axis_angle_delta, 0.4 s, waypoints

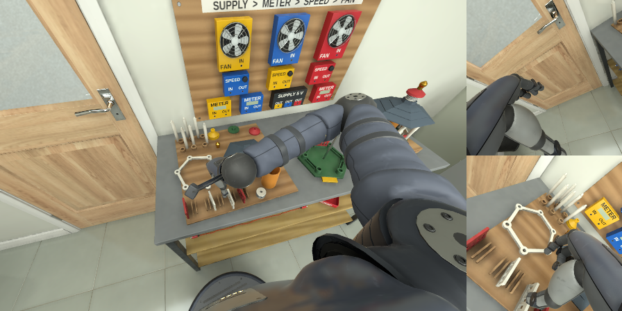R 412 -109 115, 1 -2 -100, 100 9 1, 48, tips 15 4 125, 15 90 126, 6 44 74, -10 40 66, -21 39 60. L 421 340 312, 0 0 -100, -100 0 0, 96, tips 15 12 123, 21 -106 124, 4 -106 125, -13 -107 122, -28 -104 102. Base. Camera 121 -31 601, 59 -27 -76, -41 -91 0

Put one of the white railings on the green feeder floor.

right position: -0.8 3.1 -3.5; rotation: 0.29 0.10 -0.95 4.3; gripper: 4.8; thumb: 0.0 0.0 0.0; index: 0.0 0.1 0.0; middle: 0.0 0.0 0.0; little: 0.0 0.0 0.0
left position: 0.0 0.0 0.0; rotation: -0.21 -0.96 -0.16 0.1
base: 0.0 0.0 0.0
